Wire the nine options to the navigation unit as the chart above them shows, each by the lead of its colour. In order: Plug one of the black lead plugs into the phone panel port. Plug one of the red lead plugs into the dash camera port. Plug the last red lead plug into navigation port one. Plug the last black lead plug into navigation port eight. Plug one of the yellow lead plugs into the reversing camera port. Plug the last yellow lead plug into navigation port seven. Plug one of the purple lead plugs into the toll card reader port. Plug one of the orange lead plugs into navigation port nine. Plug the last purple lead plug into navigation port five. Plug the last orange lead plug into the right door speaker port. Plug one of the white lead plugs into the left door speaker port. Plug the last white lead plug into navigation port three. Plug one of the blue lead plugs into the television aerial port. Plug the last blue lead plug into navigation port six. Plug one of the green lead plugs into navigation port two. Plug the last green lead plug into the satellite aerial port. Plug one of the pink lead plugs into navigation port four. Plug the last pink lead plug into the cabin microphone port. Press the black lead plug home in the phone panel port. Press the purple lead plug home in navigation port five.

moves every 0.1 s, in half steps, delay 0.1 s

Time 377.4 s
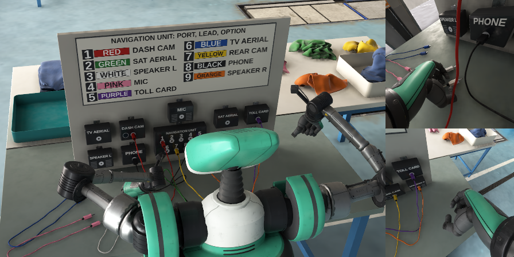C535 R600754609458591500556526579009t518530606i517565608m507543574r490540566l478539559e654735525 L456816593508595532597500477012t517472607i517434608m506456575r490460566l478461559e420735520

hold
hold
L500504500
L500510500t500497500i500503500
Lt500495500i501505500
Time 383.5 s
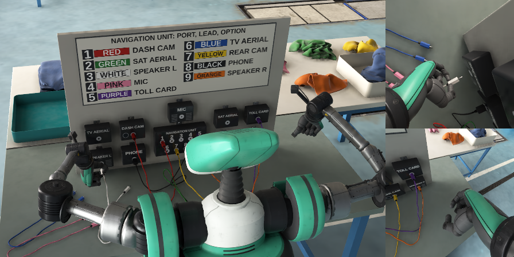C535 R600753609458591501556526579009t518530606i517565608m507543574r490540566l478539559e654736525 L425800607570554546557418510002t519465606i519443608m506455562r490457555l478458550e409737502

L494498525
L495500519
hold
hold
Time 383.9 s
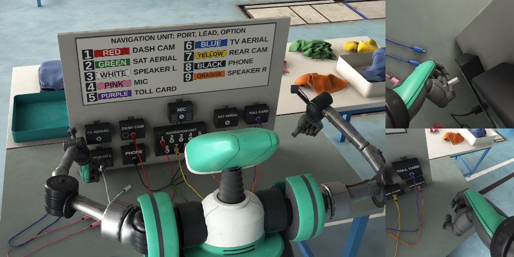C535 R600754609458591500556526579009t518530606i517565608m507543574r490540566l478539559e654736525 L424800611573554542556418508002t519465606i519443608m506455563r490457555l478458550e412738508

hold
hold
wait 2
L500498502498500501500
hold
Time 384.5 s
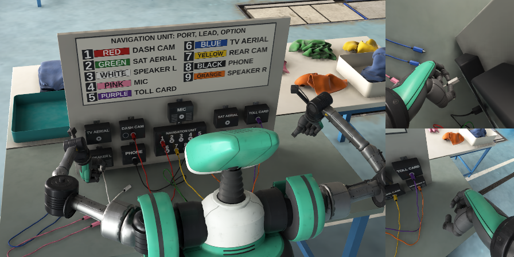C535 R600754609458591500556526579009t518530606i517565608m507543574r490540566l478539559e654736525 L424800611573554543556418508002t519465606i519443608m506455563r490457555l478458550e412738508

hold
hold
L500500500498500500500
hold
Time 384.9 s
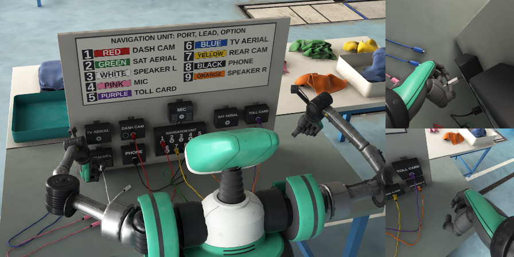C535 R600753609458591500556526579009t518530606i517565608m507543574r490540566l478539559e654736525 L423800611572555542557418509002t519465606i519443608m506455563r490457555l478458550e412738509

L500500500498498500500
hold
hold
hold
L502498500498500500500
